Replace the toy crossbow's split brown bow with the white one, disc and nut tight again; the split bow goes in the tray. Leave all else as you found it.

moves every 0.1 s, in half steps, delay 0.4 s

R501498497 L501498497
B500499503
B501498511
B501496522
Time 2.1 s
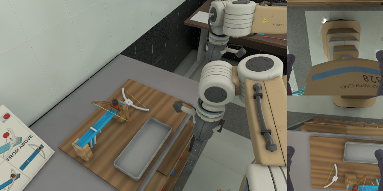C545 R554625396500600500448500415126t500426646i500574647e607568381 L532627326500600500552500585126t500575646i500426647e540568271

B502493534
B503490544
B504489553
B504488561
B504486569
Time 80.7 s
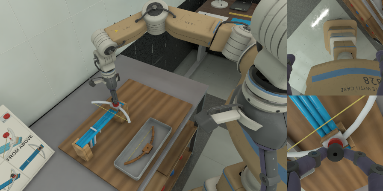C545 R458670416500600500467500594021t500481645i500519645e508581428 L534582295500600500474500596126t500575646i500426647e589521264

hold
R504498498500546500500
R504498498500590500500
R502498499500610500500
R501498497500610500500
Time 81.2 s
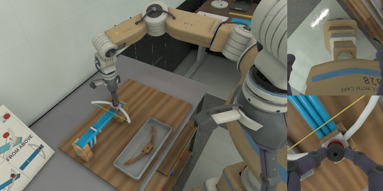C545 R458672416500600500467500594021t500481645i500519645e508582428 L534582294500600500474500596126t500575646i500426647e589521263

R503498497500612500500e497506497
R504498498500612500500
R504498498500610500500e499500492
R502498499502612499500
R502498499502612499500e494502492
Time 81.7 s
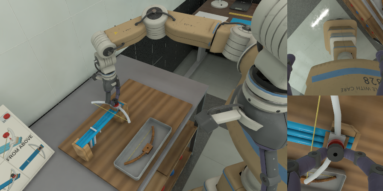C545 R458672416500600500556500583021t500481645i500519645e508585428 L534582294500600500474500596126t500575646i500426647e589521264

R504498498500612500500e498502496
R504498498501610502500
R502498499500610500500e497502497
R502498499500612500500
R504498498500614500500e499498492
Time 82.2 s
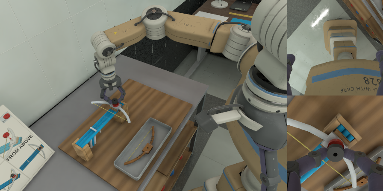C545 R458672416500600500600500495021t500481645i500519645e507585428 L534582294500600500474500596126t500575646i500426647e589521264

R504498500500612500500
R504498500500610500500e499498492
R504498500500612500500 Le496500502
R504498500500610500500e498500496
R504498500500612500500
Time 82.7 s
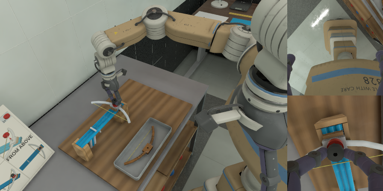C545 R458672416500600500549500413021t500481645i500519645e508586428 L534582294500600500474500596126t500575646i500426647e589521264

R504498500500612500500e499498492
R504498498500612500500
R504498498500610500500e497500497
R504498498500612500500
R504498498500610500500e497502497
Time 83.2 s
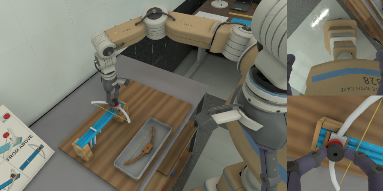C545 R458673417500600500450500413021t500482645i500519645e508586428 L534582294500600500474500596126t500575646i500426647e589521264

R504498498500612500500e498500495
R504498498500610500500
R504498498501610502500e500506496
R504498498501606502500t500515494i500478491
R504496498500568500500t500505499i500492498
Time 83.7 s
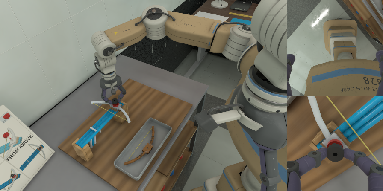C545 R458673417500600500400500497021t500481645i500519645e507586428 L534582294500600500474500596126t500575646i500426647e589521264

R504496498500524500500t500499500i500501500
Rt500497500i500503500
Rt500497500i500503500
Rt500498500
hold
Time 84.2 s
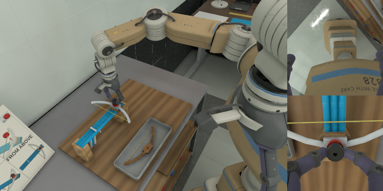C545 R458672417500600500422500562023t500480646i500520646e507587428 L534582294500600500474500596126t500575646i500426647e589521263

Rt500498500i500502500
Rt500498500
R506494499t500498500
Ri500501500
Ri500501501
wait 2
R504496498500456500500
